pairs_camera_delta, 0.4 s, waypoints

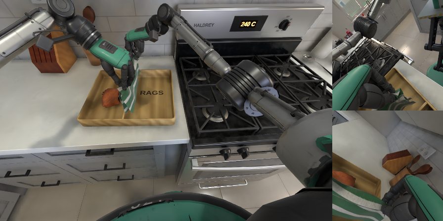R -142 -236 587, -25 51 82, -94 -33 -9, 0, tips 14 38 124, 20 53 126, 4 52 126, -12 47 122, -28 49 109. L -138 -83 440, 4 63 77, -98 -13 16, 0, tips 15 -37 126, 23 -49 125, 5 -49 127, -12 -47 121, -27 -49 109. Base. Camera 1387, 1 -63 -78

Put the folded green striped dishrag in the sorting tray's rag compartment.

R: position x=+20 y=+31 z=+39 rotation rx=+3.2 ry=+5.8 rz=-10.4 thumb thumb_x=+2 thumb_y=+18 thumb_z=-7 index index_x=-1 index_y=-12 index_z=-5 middle middle_x=+0 middle_y=-6 middle_z=-3 ring ring_x=+0 ring_y=+0 ring_z=+0 little little_x=+0 little_y=+1 little_z=+0 | L: position x=+19 y=+38 z=+47 rotation rx=+0.0 ry=+0.8 rz=-10.7 thumb thumb_x=+1 thumb_y=-23 thumb_z=-8 index index_x=-3 index_y=+10 index_z=-4 middle middle_x=+0 middle_y=+7 middle_z=-4 ring ring_x=+0 ring_y=+0 ring_z=+0 little little_x=+0 little_y=+0 little_z=+0 | base forward=+0 left=+0 turn_left=+0.0
